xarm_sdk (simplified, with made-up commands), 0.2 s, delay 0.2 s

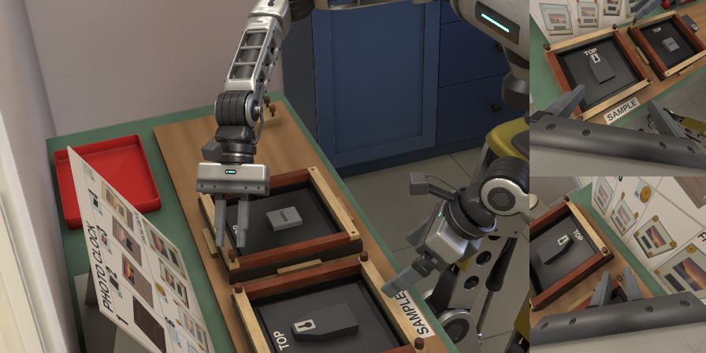R 580 -7 99, 32 54 -78, 86 -50 1, 23. L 388 213 143, 45 -46 -77, -71 -71 0, 110. Base. Camera 872 1083 955, -26 -79 -55, -93 36 -8
right.set_servo_cartesian([579.8, -7.1, 99.4, 179.1, -38.6, 60.4])
right.set_gripper_position(176)
left.set_servo_cartesian([388.1, 213.0, 143.2, 180.0, -40.1, -45.1])
left.set_gripper_position(850)
base.move(0.0, 0.0, 0.0)

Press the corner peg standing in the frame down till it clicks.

right.set_gripper_position(0)
left.set_servo_cartesian([388.2, 212.7, 143.4, 180.0, -40.0, -45.1])
base.move(0.1, 0.0, 0.0)
